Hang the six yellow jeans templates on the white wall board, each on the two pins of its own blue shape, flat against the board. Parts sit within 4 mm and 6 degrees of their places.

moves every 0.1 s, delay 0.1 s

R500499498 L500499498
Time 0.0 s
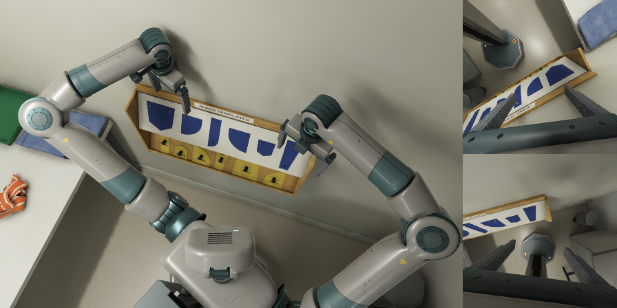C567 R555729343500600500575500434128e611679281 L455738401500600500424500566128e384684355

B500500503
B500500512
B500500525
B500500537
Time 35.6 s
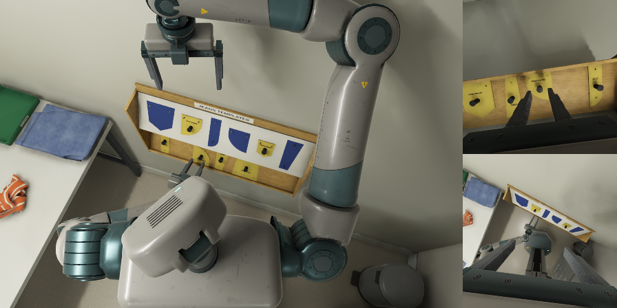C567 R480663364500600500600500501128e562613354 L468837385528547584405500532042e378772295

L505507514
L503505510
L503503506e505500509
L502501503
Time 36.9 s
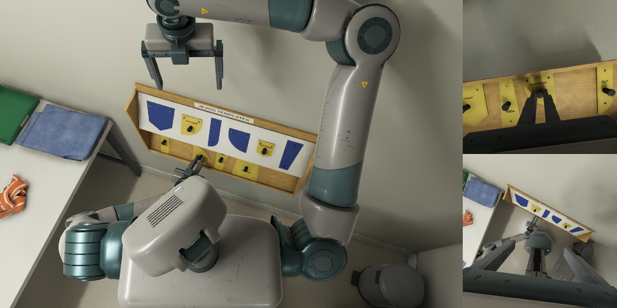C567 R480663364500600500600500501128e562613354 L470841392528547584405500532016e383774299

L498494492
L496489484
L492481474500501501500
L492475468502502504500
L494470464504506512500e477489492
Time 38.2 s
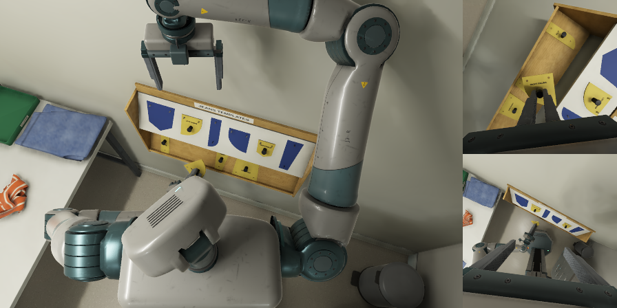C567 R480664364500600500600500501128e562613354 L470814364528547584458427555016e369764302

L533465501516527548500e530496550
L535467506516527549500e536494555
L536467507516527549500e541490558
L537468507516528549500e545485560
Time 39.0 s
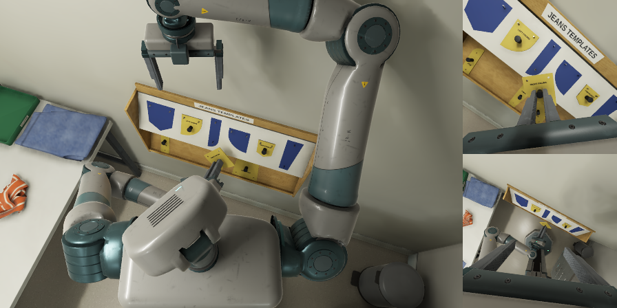C567 R480663364500600500600500501128e562613354 L494790367528547584580440506016e396757340

L532476512513523542500
L525485513510518533500
L517494513507512522500
L509500510504507511500
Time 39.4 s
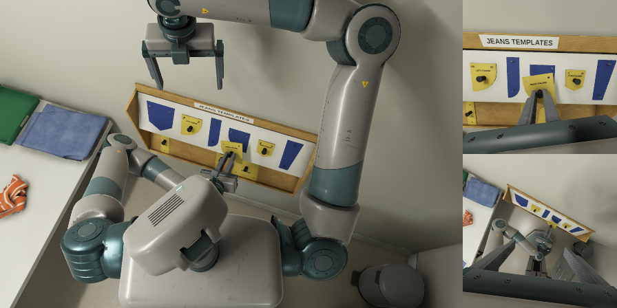C567 R480664364500600500600500501128e562613354 L505782371528547584596489474016e414744358

L504501506
L501501503
L500500502500500500500
L501500501
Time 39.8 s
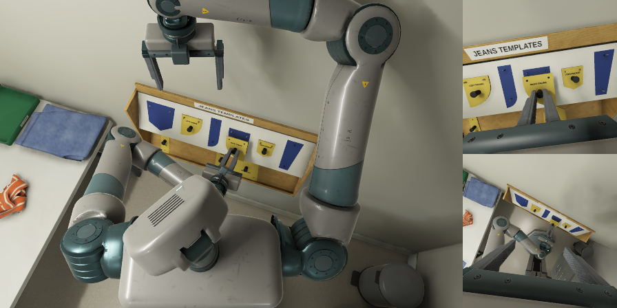C567 R480663364500600500600500501128e562613353 L508782374529547584595500468016e417740360

hold
hold
hold
hold
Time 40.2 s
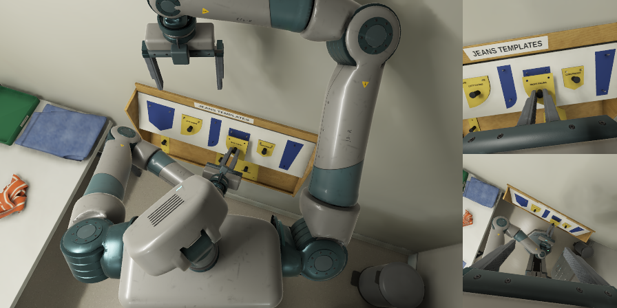C567 R480663364500600500600500501128e563613353 L508782374529547583595500468016e417740360

hold
hold
L499499499
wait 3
L500495501
L501492504
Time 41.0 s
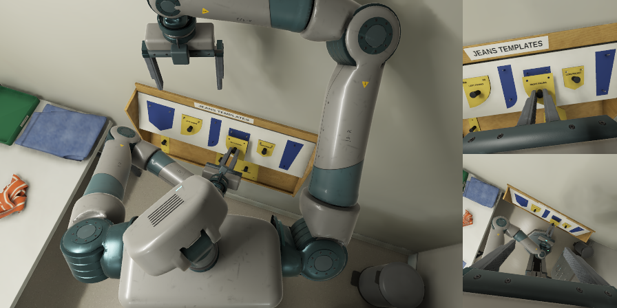C567 R480663364500600500600500501128e563613353 L507782375529547583595500468016e416740360

L501490506
L502492507
L502495506
L502498505
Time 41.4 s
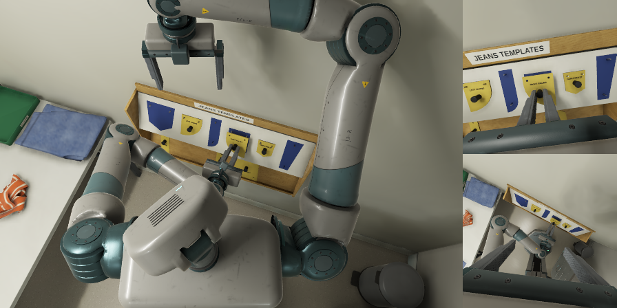C567 R480663364500600500600500501128e563613353 L508779377529547583595500468016e416738362

L502501506
L502503507
L503504508
L503504507
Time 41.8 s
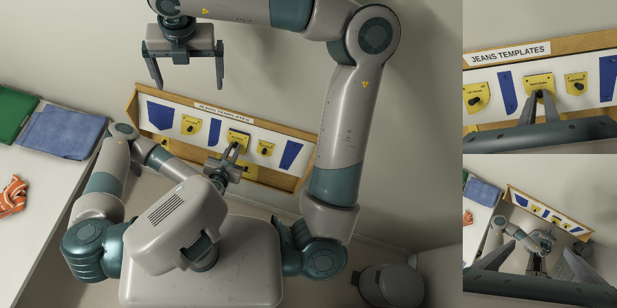C567 R480663364500600500600500501128e563613353 L509780380528547584595500468016e416737362

L502503507
L502503506
L501502504
hold
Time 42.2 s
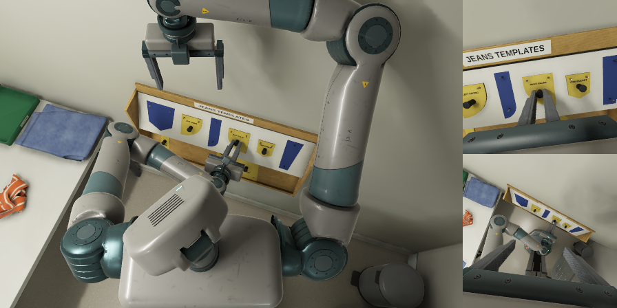C567 R480663364500600500600500501128e563613353 L510781382529547583595500468016e416737362

hold
hold
L500501501500500501526
hold
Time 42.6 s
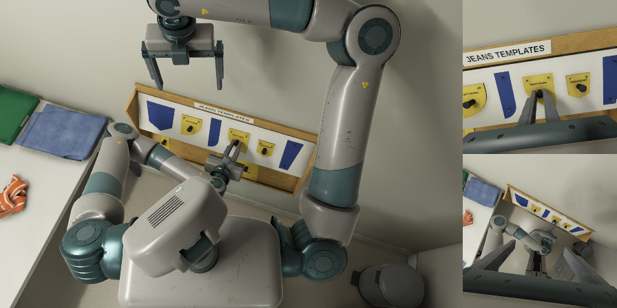C567 R480663364500600500600500501128e562613354 L510781382529547583595500468016e416736362

hold
hold
L500498497
L498494490
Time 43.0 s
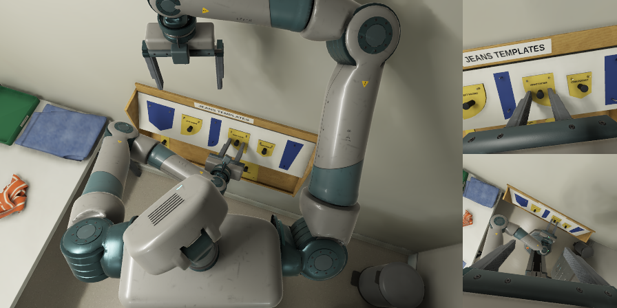C567 R480664364500600500600500501128e562613354 L510782383528547583595501468042e416736363

L495490482500499499500
L492489472499497494500
L491492467496493488500e498519487
L494504467492487477500
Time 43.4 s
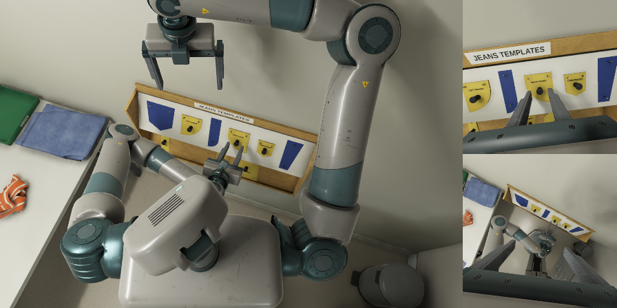C567 R480663364500600500600500501128e563613353 L508779376529547584595496469042e416738362

L499517470489480466500
L502530474486475457500
L504534478485473452500e485557440
L504535480485472450500e485551438
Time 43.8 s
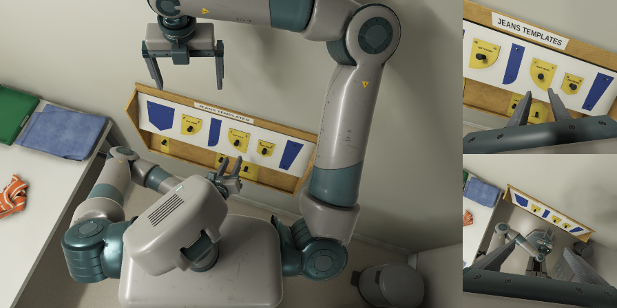C567 R480663364500600500600500501128e563613354 L507786366528548583589454497042e413754349

L504536481484471449500e487546436
L505537482484471449500e490541436
L506538485484471449500e493535437
L507539490484471449500e495529440
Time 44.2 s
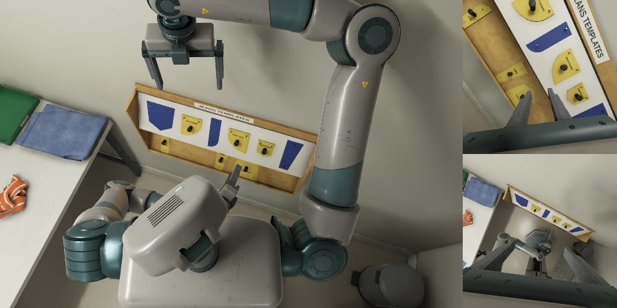C567 R480663364500600500600500501128e563613354 L509799360528547584539415535042e409771326

L508540494484472448500e499524444
L509540500484472448500e502520449
L509539505484472448500e507517454
L510537510483471448500e512514459
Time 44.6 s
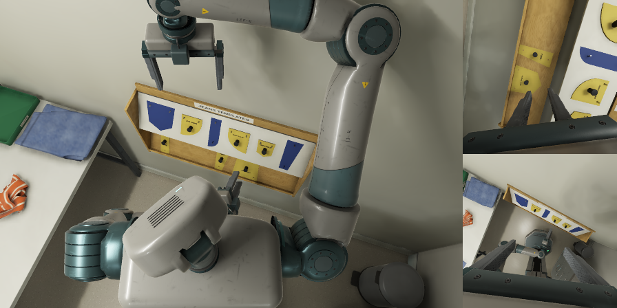C567 R480663364500600500600500501128e563613354 L512814358528547584468422554042e408781305

L510535514483472449500e516512464
L510533515484473451500e518510469
L509529515486476456500e519508474
L507521511489481466500e516505481
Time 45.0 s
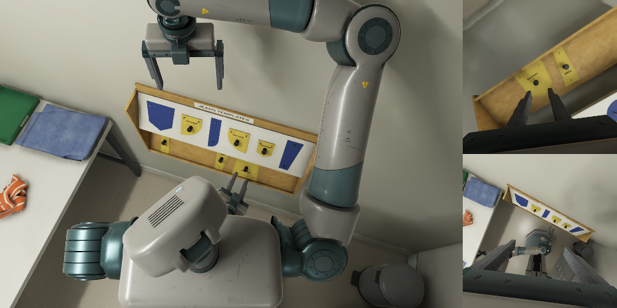C567 R480664364500600500600500501128e562613354 L515827363527547584415470544042e413786291

L505513507492487476500
L502506503
hold
L501499500500500499500
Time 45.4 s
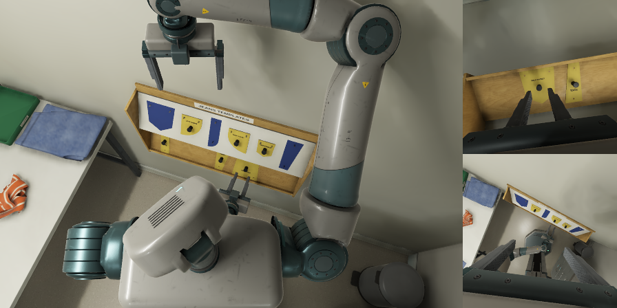C567 R480663364500600500600500501128e562613354 L516832366528547584405498532042e417787285

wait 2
L500499499500500500500
hold
L501501504
L504505511
L507508517
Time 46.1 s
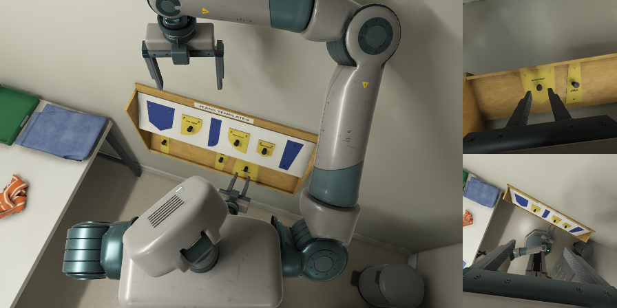C567 R480663364500600500600500501128e562613354 L517832366528547584405499532042e418787285

L508509519
L508509518
L506508515
L505506512e507498513
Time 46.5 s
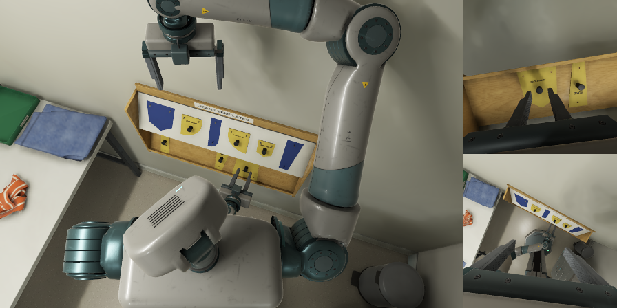C567 R480664364500600500600500501128e562613354 L519835373528547584405499532042e422787289

L502504508
L502502505
hold
hold
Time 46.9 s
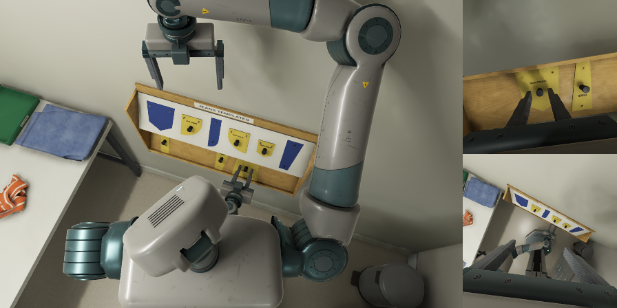C567 R480663364500600500600500501128e562613354 L521837377528547584405499532042e424787292

hold
L500499499500500500460
L500499499500500500460
L500499499500500500472
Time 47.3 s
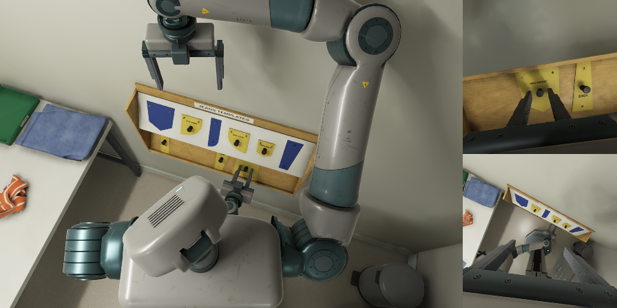C567 R480663364500600500600500501128e562613354 L521837377528547584405499532028e424787292

hold
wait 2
L497494492
L494488483
L487479471501501502500
